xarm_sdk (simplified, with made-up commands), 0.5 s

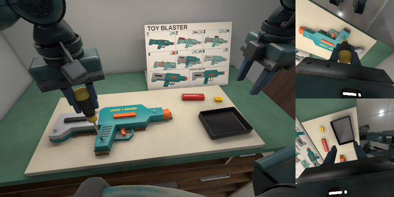R 316 -392 222, 0 -1 -100, -98 21 0, 52. L 373 33 222, 0 -1 -100, -4 100 -1, 29. Base. Head -19 43. Camera 107 -27 459, 69 -24 -68, -33 -95 0
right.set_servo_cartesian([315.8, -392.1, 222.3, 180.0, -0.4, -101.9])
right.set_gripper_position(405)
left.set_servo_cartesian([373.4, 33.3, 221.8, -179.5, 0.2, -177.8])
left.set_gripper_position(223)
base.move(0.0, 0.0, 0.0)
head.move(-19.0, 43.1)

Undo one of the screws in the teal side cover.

right.set_servo_cartesian([316.5, -392.0, 222.3, 180.0, -0.4, -101.9])
left.set_servo_cartesian([372.7, 32.7, 217.9, -179.5, -0.1, -108.2])
left.set_gripper_position(3)
base.move(-0.1, 0.1, 0.0)
